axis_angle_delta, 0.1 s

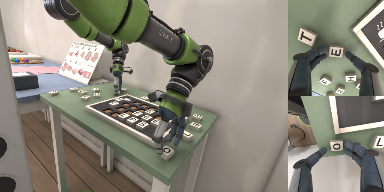R 225 -263 41, 2 0 -100, 100 7 2, 45, tips 0 -32 146, 12 30 147, -12 30 147. L 410 230 28, 1 1 -100, -68 -73 -2, 45, tips 0 32 145, 12 -30 146, -12 -30 146. Base. Camera -89 -453 296, 69 65 -32, 71 -70 9

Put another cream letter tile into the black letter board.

right gripper: 4.5; thumb: 0.0 0.0 0.0; index: 0.0 0.0 0.0; middle: 0.0 0.0 0.0
left position: 0.0 0.0 -0.5; rotation: -0.13 0.96 -0.26 0.1; thumb: 0.0 -0.1 0.0; index: 0.0 0.0 0.0; middle: 0.0 0.0 0.0
base: 0.0 0.0 0.0
